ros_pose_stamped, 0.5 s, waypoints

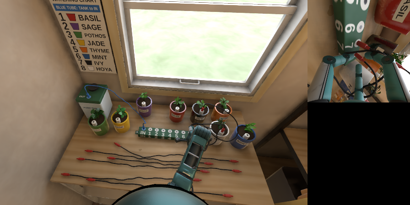R 565 -189 61, 72 -26 -65, 57 -32 76, 32, tips 0 -23 152, 23 13 153, -20 12 153. Base. Head 6 48. Camera 107 8 818, 66 7 -75, 11 -99 0
pose: {position: {x: 0.5654, y: -0.1893, z: 0.0613}, orientation: {x: 0.770, y: 0.479, z: 0.262, w: 0.330}}
gripper: {position: 0.0318}
thumb: {thumb_x: 0.0000, thumb_y: -0.0233, thumb_z: 0.1522}
index: {index_x: 0.0227, index_y: 0.0131, index_z: 0.1530}
middle: {middle_x: -0.0200, middle_y: 0.0115, middle_z: 0.1526}
base: {forward: 0.0000, left: 0.0000, turn_left: 0.000}
head: {pan: 0.113, tilt: 0.845}

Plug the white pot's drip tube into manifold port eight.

pose: {position: {x: 0.5007, y: -0.1656, z: 0.1118}, orientation: {x: 0.759, y: 0.490, z: 0.282, w: 0.323}}
gripper: {position: 0.0000}
thumb: {thumb_x: 0.0000, thumb_y: 0.0040, thumb_z: 0.1378}
index: {index_x: -0.0108, index_y: -0.0069, index_z: 0.1301}
middle: {middle_x: 0.0124, middle_y: -0.0072, middle_z: 0.1302}
base: {forward: -0.0001, left: 0.0000, turn_left: 0.000}
